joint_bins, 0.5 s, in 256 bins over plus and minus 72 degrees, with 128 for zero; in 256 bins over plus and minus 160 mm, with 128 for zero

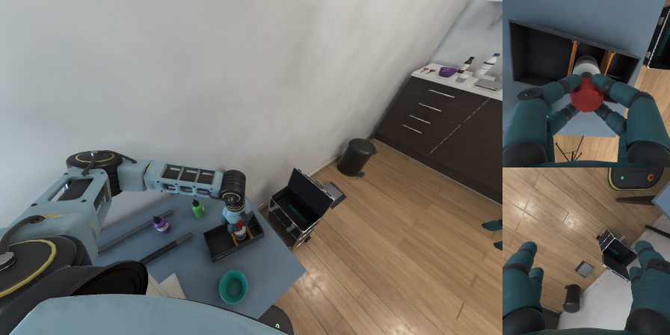R joints 18 107 -5 110 -70 97 108, 369 -433 1195, 0 0 -100, 0 100 0, 112, tips 19 -66 131, 19 66 131, -19 66 131, -19 -66 131. L joints 66 50 -94 122 -115 79 43, 355 147 919, 0 -1 -100, 85 -52 0, 10, tips 20 13 128, 19 -13 129, -19 -13 129, -19 14 129. Torso joints 801. Base. Head 18 48. Camera 127 24 1500, 64 21 -74, 31 -95 0

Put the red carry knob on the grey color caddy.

128 128 128 128 128 128 128 255 128 128 128 128 128 128 128 128 128 128 128 128 136 127 119 128 131 124 27 0 128 128 128 128 128 128 128 128 128 128 128 128 128 128 128 128 128 128
